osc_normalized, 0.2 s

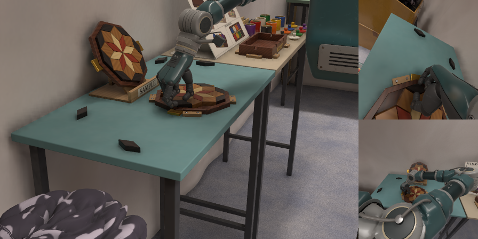R 450 -59 18, -8 -14 -99, 40 90 -16, 12, tips 17 27 107, 18 64 108, 7 45 63, -10 43 56, -22 42 51. Base. Camera -24 1041 479, 37 -85 -39, -92 -40 1

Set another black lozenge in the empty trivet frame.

[0.002, 0.001, 0.037, 0.000, 0.000, 0.000, 0.68, -0.001, -0.016, 0.004, -0.004, 0.019, 0.004, 0.000, 0.000, 0.000, 0.000, 0.000, 0.000, 0.000, 0.000, 0.000, 0.000, 0.000, 0.000]
